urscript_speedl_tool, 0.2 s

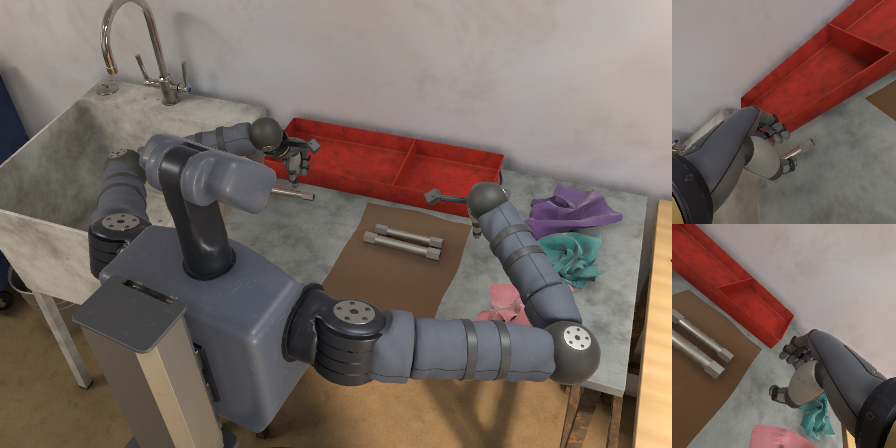R 239 1010 1069, 4 99 16, 24 -17 96, 45, tips 15 17 124, 21 77 126, 4 77 125, -13 77 121, -28 79 110. L -155 1062 1310, 0 100 -1, -32 -1 -95, 30, tips 15 -25 125, 21 -69 125, 4 -69 125, -13 -70 122, -27 -72 110. Base. Camera 1141, -4 68 73, 100 6 0

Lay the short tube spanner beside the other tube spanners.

speedl(in_tool([0.000, 0.000, 0.000, 0.00, 0.00, 0.00]), a=5) # right
rq_move(135) # right
set_thumb([0.000, 0.000, 0.000]) # right
set_index([0.000, 0.000, 0.000]) # right
set_middle([0.000, 0.000, 0.000]) # right
set_ring([0.000, 0.000, 0.000]) # right
set_little([0.000, 0.000, 0.000]) # right
speedl(in_tool([-0.104, -0.025, 0.033, 0.02, 0.00, -0.01]), a=5) # left
rq_move(176) # left
set_thumb([0.000, 0.000, 0.000]) # left
set_index([0.000, 0.000, 0.000]) # left
set_middle([0.000, 0.000, 0.000]) # left
set_ring([0.000, 0.000, 0.000]) # left
set_little([0.000, 0.000, 0.000]) # left
set_base([0.000, 0.000, 0.00])
